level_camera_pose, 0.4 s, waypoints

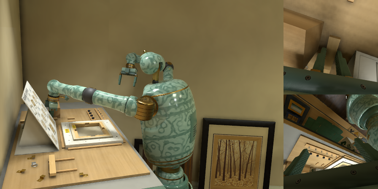R -94 368 1959, -13 92 -37, 94 0 -34, 110. L -546 538 1587, -18 98 11, 39 17 -91, 23. Base. Camera 1450, 1 22 98, 100 -5 0
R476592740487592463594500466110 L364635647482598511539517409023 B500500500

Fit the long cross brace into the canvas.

L371617647482598511539517410000
